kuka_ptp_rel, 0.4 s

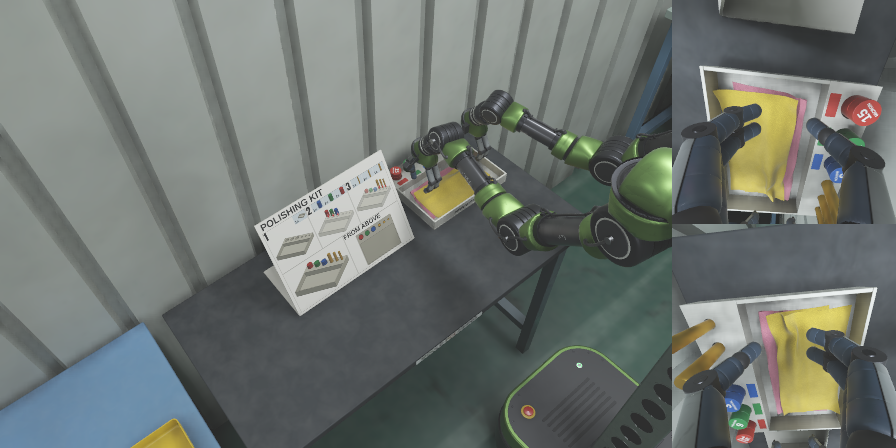R joints -14 35 64 -11 -60 -164, 729 -83 946, 0 0 -100, -100 1 0, 49, tips 0 -34 146, 12 32 146, -12 32 146. L joints -11 35 66 -11 -61 -169, 731 123 952, 0 6 -100, 100 0 0, 49, tips 0 34 146, 12 -32 147, -12 -33 147. Torso joints 699. Base. Camera -147 992 2321, 53 -33 -78, -61 -79 -8

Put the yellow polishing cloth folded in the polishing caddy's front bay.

R: PTP_REL {A1 -0.97, A2 -3.36, A3 16.65, A4 0.16, A5 -13.23, A6 -1.53}
R: GRIP(49.8)
L: PTP_REL {A1 -0.24, A2 -1.45, A3 14.80, A4 2.72, A5 -16.41, A6 -2.30}
L: GRIP(49.8)
